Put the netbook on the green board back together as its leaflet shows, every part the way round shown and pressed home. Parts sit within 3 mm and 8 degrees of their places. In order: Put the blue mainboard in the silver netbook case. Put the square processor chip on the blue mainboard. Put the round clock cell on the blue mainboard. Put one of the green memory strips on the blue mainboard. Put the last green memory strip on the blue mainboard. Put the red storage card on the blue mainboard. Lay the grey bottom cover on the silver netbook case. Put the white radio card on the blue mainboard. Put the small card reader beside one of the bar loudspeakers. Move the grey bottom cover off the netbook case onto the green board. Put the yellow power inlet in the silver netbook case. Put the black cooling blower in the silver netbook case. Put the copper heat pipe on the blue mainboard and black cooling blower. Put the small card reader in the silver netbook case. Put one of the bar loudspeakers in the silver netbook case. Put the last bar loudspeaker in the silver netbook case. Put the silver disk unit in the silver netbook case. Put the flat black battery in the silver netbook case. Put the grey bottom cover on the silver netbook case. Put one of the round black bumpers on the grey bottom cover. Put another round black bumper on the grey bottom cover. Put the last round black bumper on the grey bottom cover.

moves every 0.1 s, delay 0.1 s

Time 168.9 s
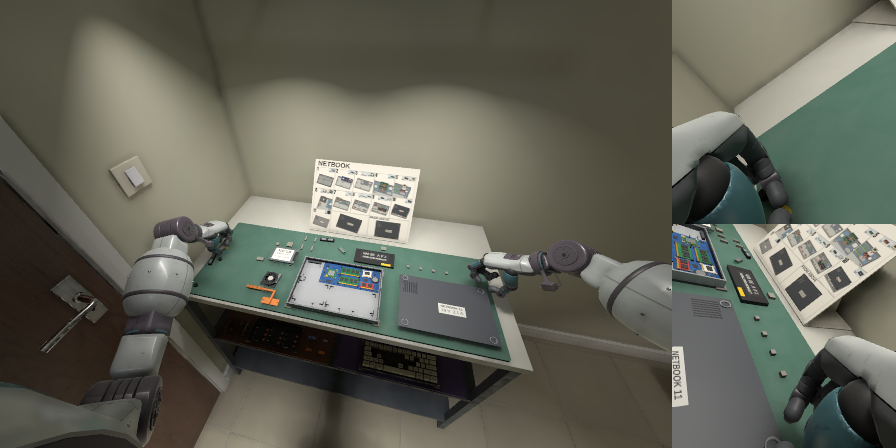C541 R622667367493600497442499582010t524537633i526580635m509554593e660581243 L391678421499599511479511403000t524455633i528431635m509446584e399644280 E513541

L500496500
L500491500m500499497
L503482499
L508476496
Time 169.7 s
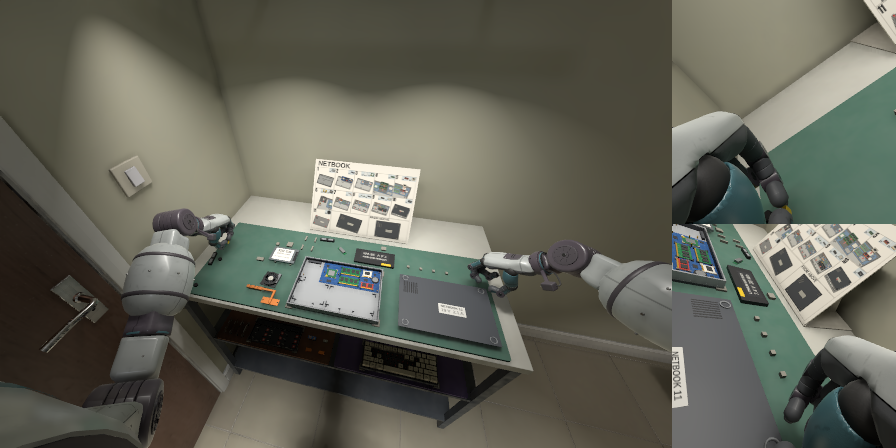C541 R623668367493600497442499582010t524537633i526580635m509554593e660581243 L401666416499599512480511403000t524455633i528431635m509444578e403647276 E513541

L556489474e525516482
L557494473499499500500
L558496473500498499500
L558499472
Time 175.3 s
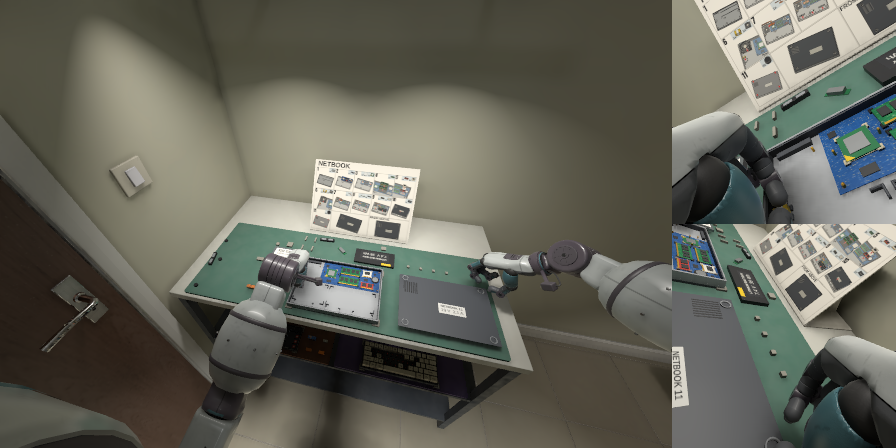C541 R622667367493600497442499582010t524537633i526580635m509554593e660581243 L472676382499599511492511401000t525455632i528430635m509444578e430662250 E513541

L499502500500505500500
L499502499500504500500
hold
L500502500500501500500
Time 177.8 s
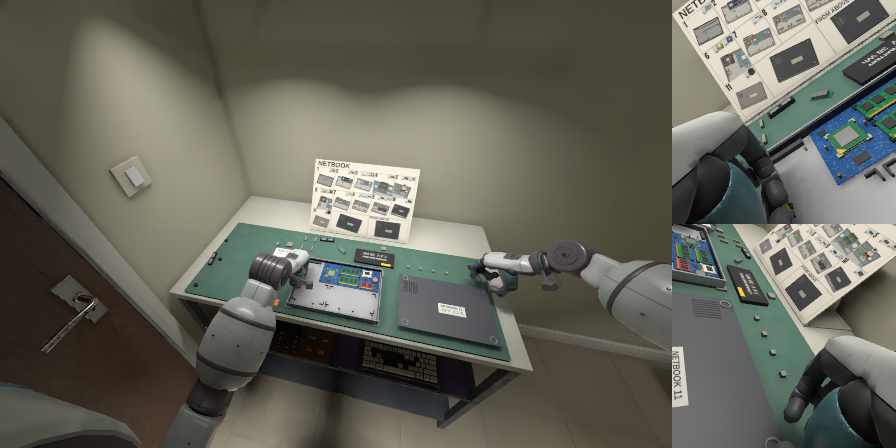C541 R622667367493600497442499582010t524537633i526580635m509554593e660581243 L472676382501599512478511403000t526455633i528430635m509444578e422660251 E513541

L501502502499501500500
L502503501
L502502500500499500500
L502502499500498500500
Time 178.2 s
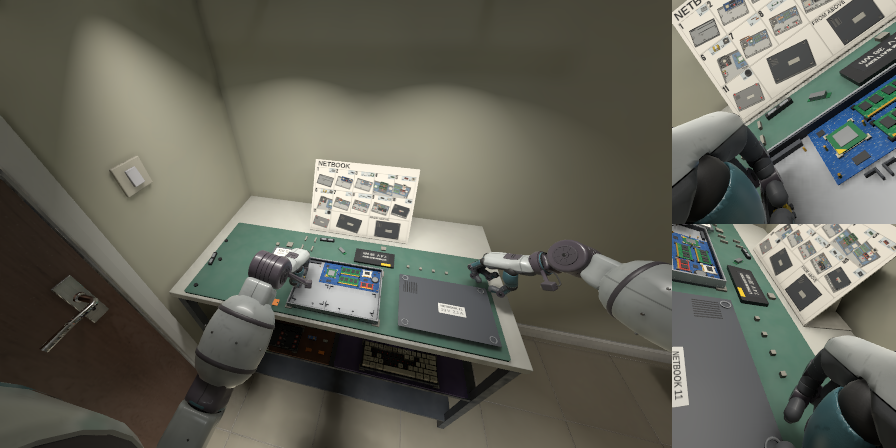C541 R623667367493600497442498582010t524537633i526580635m509554593e660581243 L472676382501599511477511403000t525455633i528431635m509444578e422660252 E513541

L501502499500497500500
L500502498500496500500
L500502498500495500500
L500502500500495500500
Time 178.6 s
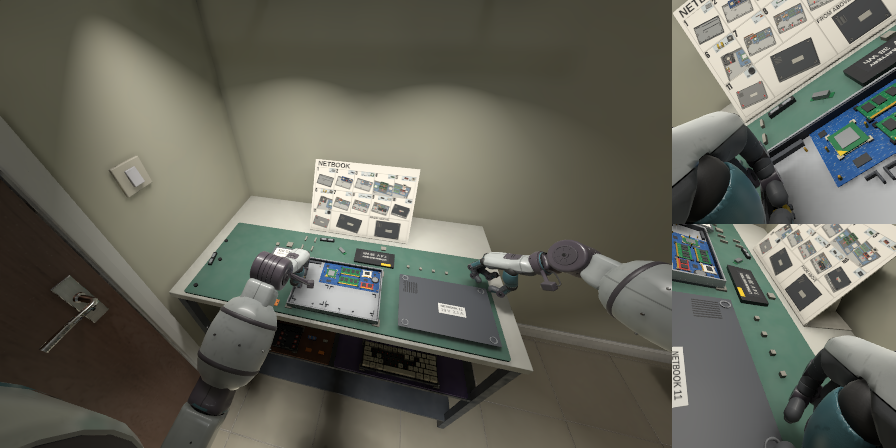C541 R622668367493600497442499582010t524537633i526580635m509554593e660581243 L472676381500599511482511402000t525455633i528431635m509444578e425661250 E513541

L500502501500496501500
hold
hold
L500503500500499500500
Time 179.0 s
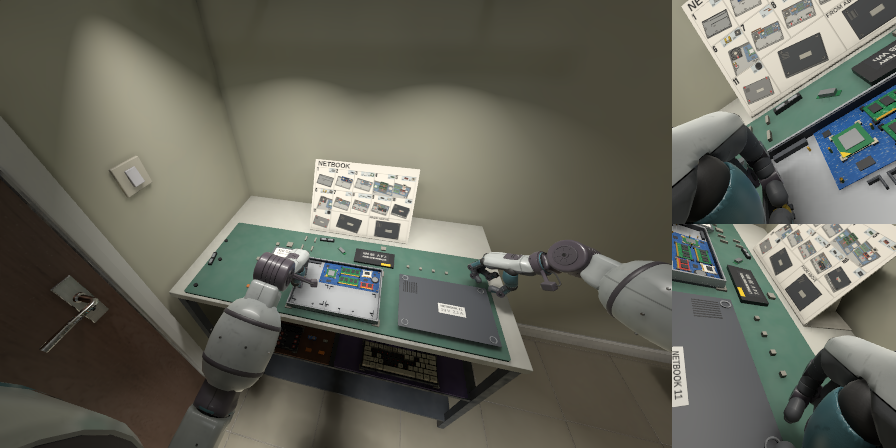C541 R622668367493600497442499582010t524537633i526580635m509554593e660581243 L472676382499599511486511402000t525455633i528431635m509444578e427661250 E513541

hold
L500504500
hold
hold
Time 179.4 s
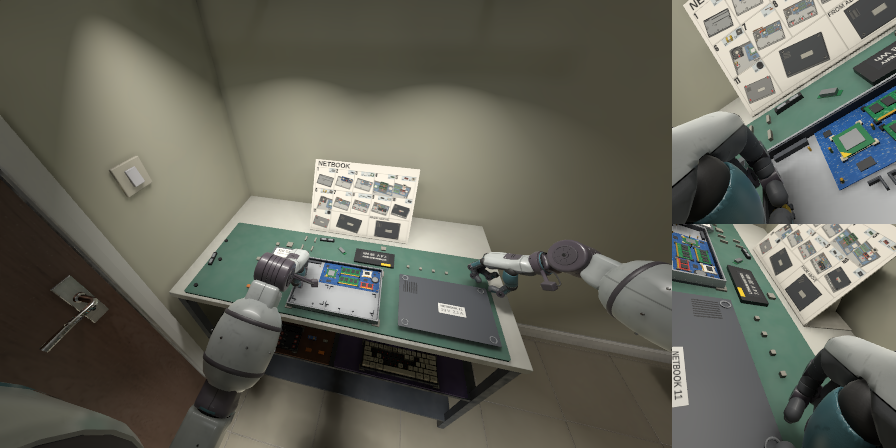C541 R623667367493600497442499582010t524537633i526580635m509554593e660581243 L472676382499599511487511402000t525455633i528431635m509444578e427661250 E513541

L500505500
hold
hold
hold
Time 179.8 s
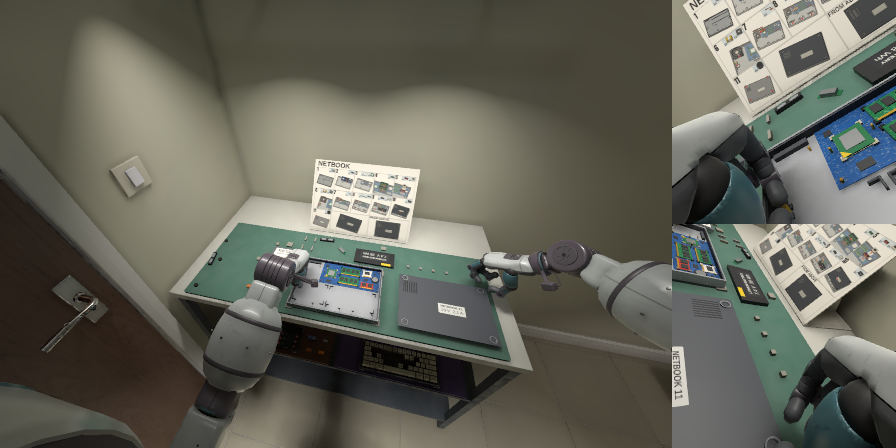C541 R622668367493600497442499582010t524537633i526580635m509554593e660581243 L472676382499599511487511401000t525455633i528430635m509444578e427661250 E513541

hold
L500502500e493499502
L500500500e488498504
L500497501
L500494500
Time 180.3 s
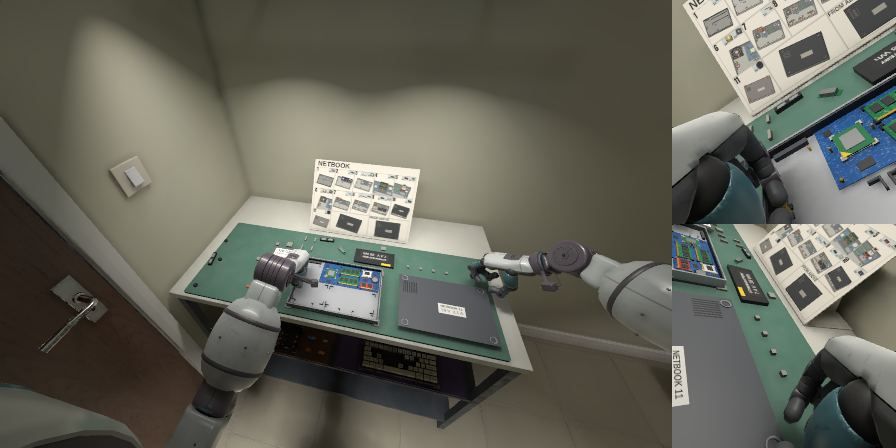C541 R622668366493600497442499582010t524537633i526580635m509554593e660581243 L472676381499599511487511401000t525455633i528431635m509444578e424661251 E513541

hold
hold
L500500500
hold
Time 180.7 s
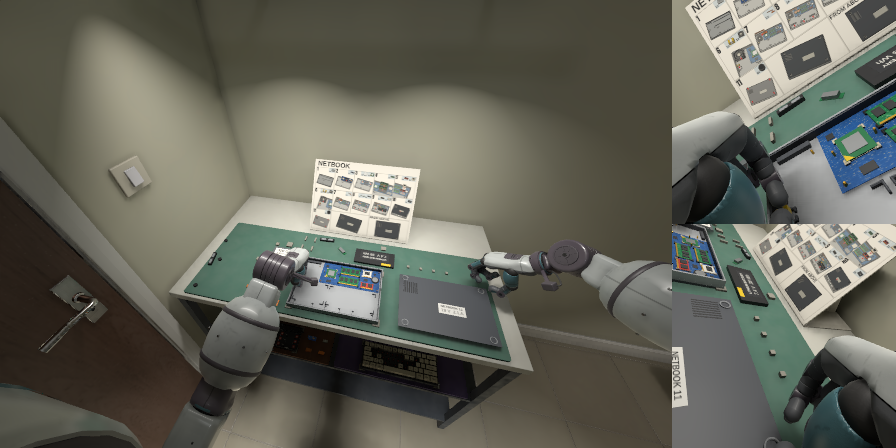C541 R622667367493600497442499582010t524537633i526580635m509554593e660581243 L472674381499599511487511401000t525455634i528431635m509444578e424661251 E513541

hold
L501501500500501500500
hold
L500502500
L500502500
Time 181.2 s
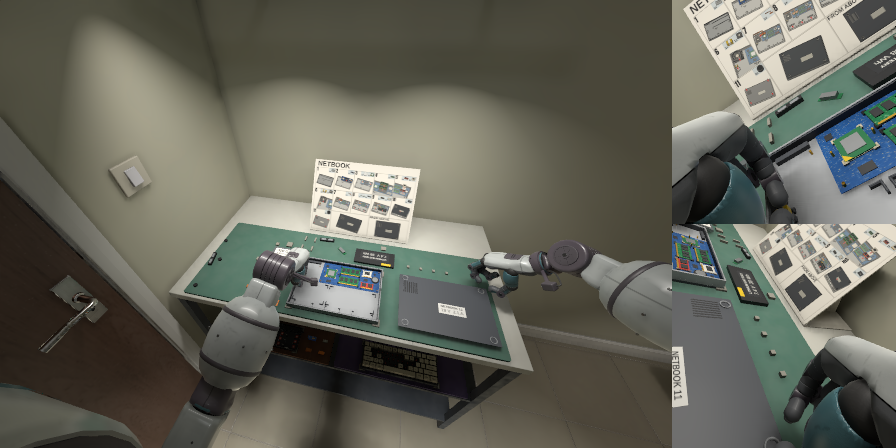C541 R622667367493600497442499582010t524537633i526580635m509554593e660581243 L472674381499599511486511402000t525455634i528431635m509444578e424661252 E513541

hold
L500501500
Lt500496498i500504499
hold
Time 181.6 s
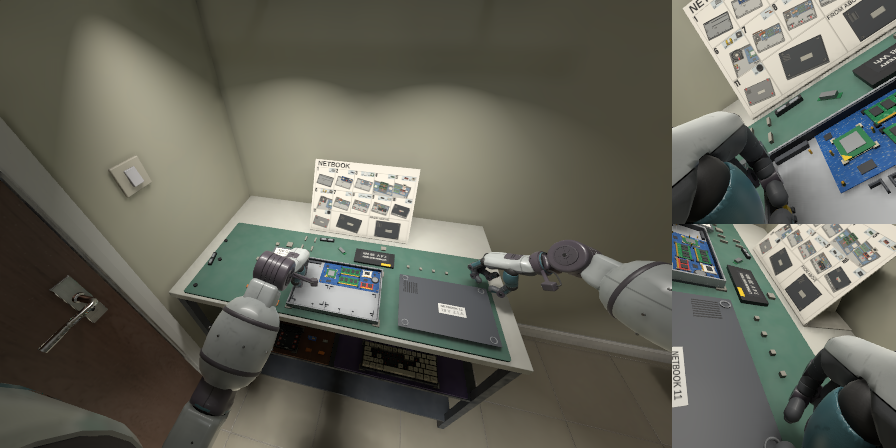C541 R622667367493600497442499582010t524537633i526580635m509554593e660581243 L472675381499599511486511402000t525455634i528431635m509444578e424661251 E513541

hold
L500501500
L500503500
L500504500
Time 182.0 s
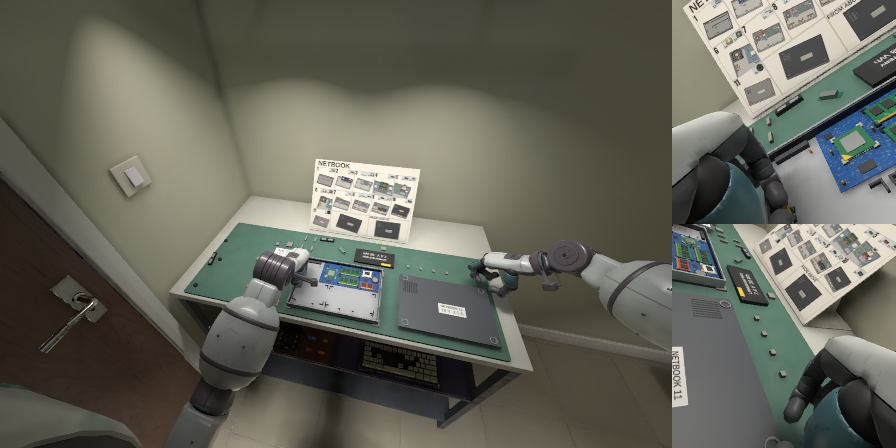C541 R622667367493600497442499582010t524537633i526580635m509554593e660581243 L472675381499599511486511402000t524455634i527431635m509444578e424661251 E513541

L500505500
L500505500
hold
hold
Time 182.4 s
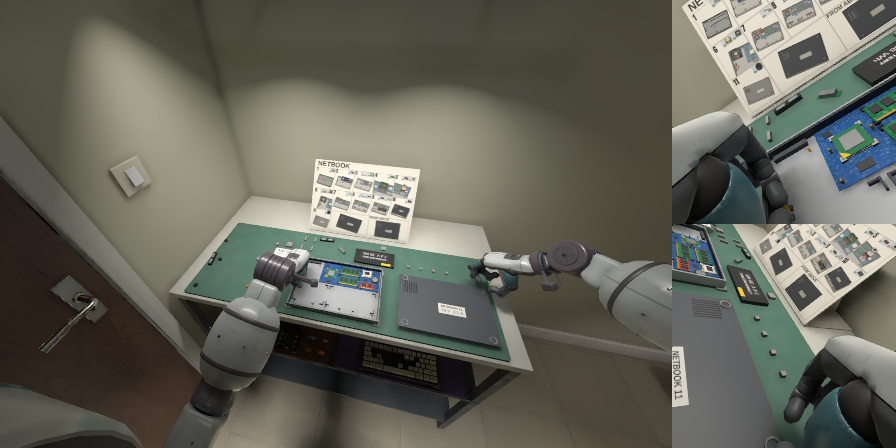C541 R622667367493600497442499582010t524537633i526580635m509554593e660581243 L472676382499599511486511402000t524455633i527431635m509444578e424661251 E513541

hold
L500502500
L499502500
L500502501
L501501501
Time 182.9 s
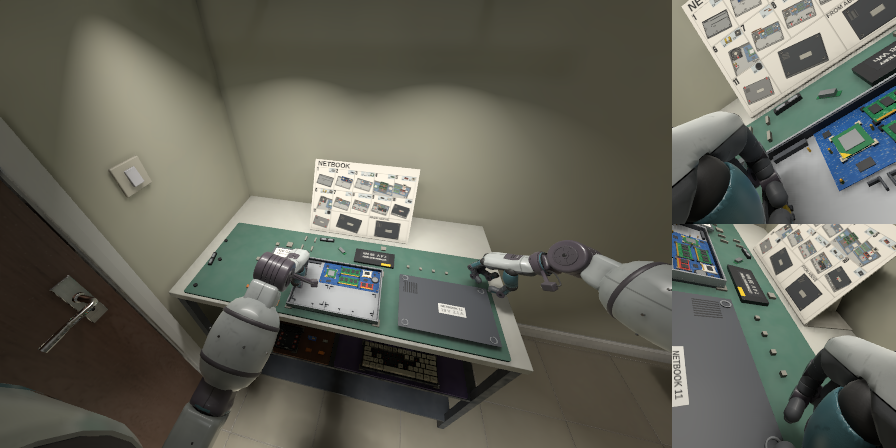C541 R622667367493600497442499582010t524537633i526580635m509554593e660581243 L472676381499599511486511402000t525455633i527431635m509444578e424661251 E513541

L501501500
hold
L500500499
L500500498
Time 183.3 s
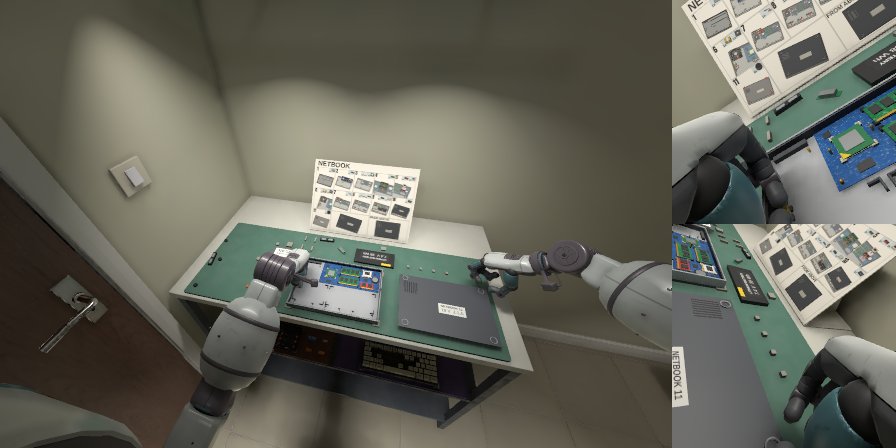C541 R622667367493600497442499582010t524537633i526580635m509554593e660581243 L472676381499599511486511402000t524455633i527431635m509444578e424661251 E513541

L500502499
L500503500
L500504500
L500504499
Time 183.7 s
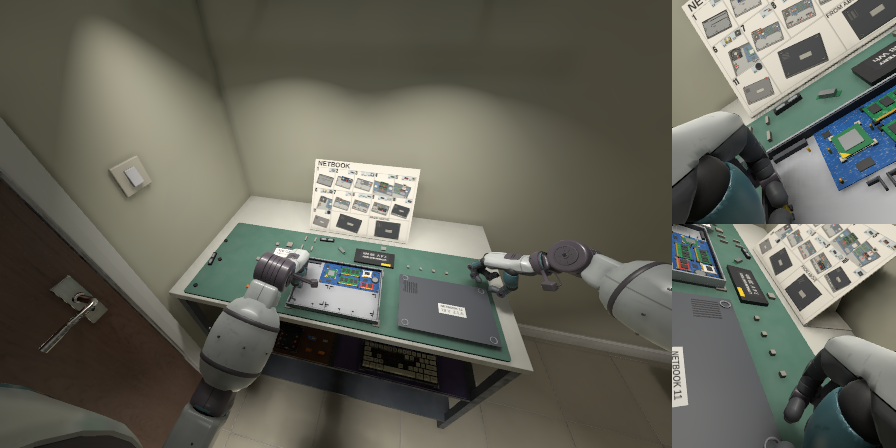C541 R622667367493600497442499582010t524537633i526580635m509554593e660581243 L472676381499599511486511402000t524455633i527431636m509444578e424661251 E513541

hold
hold
L501504500499500500500
L500504500499500499500
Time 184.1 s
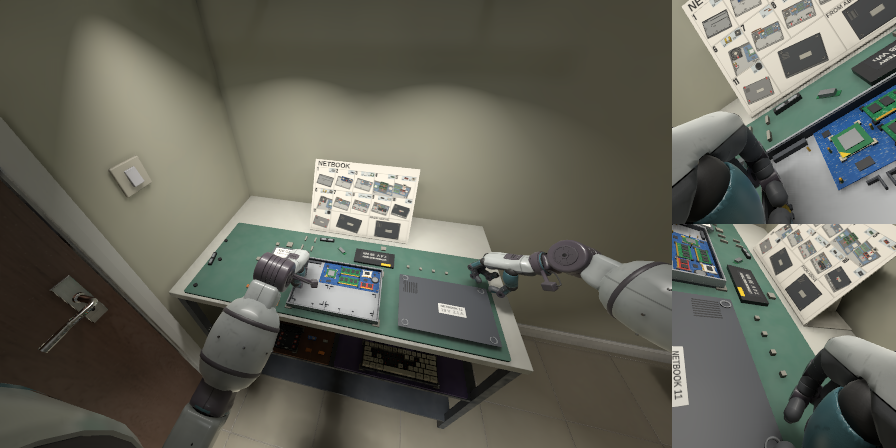C541 R622667367493600497442499582010t524537633i526580635m509554593e660581243 L472676381499599511486511402000t524455633i527430636m509444578e424661251 E513541

hold
hold
L500500500
hold
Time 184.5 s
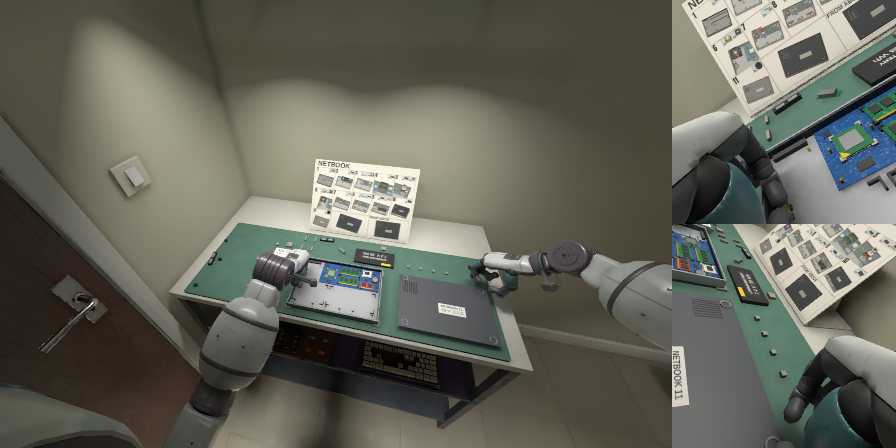C541 R622667367493600497442499582010t524537633i526580635m509554593e660581243 L472676381500599511486511402000t524455633i527430636m509444578e424661251 E513541

hold
R500500500
hold
Lt500498499i500503498
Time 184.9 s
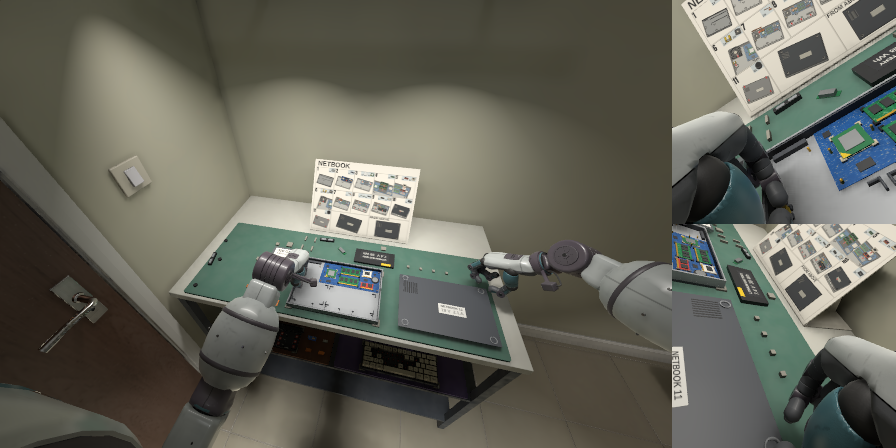C541 R622667367493600497442499582010t524537633i526580635m509554593e660581243 L472676381500599511486510402000t524455633i527431636m509444578e424661251 E513541

Lt500499500i500501500
Lt500501500i500499500
hold
Lt500502500i500498500
Lt500502500
Lt500504500i499495500
Lt500504500i499493500m500501505
Li499493500m500502509
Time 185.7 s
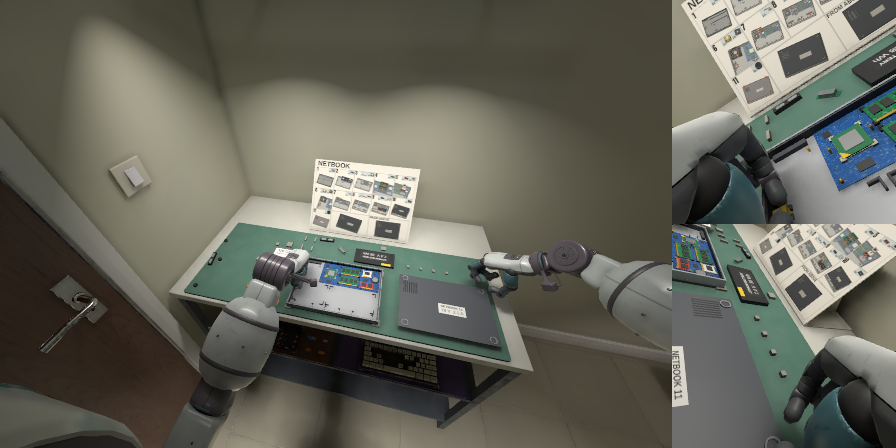C541 R622667367493600497442499582010t524537633i526580635m509554593e660581243 L472676381500599511486511402004t524459633i527425636m509445579e424661251 E513541

Li500497499m500501510
Li500501500m500500508
Lm500500505
L500500500m500500503
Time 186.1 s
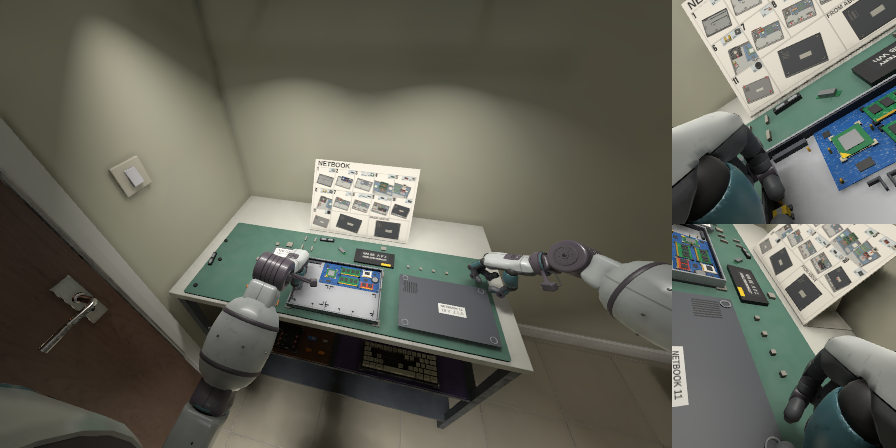C541 R622667367493600497442499582010t524537633i526580635m509554593e660581243 L472676381500599511486511402005t524460633i526423635m509446591e424661251 E513541

L500499500t500501501m500500502
L500498500
L500495500t500499500
L500492500
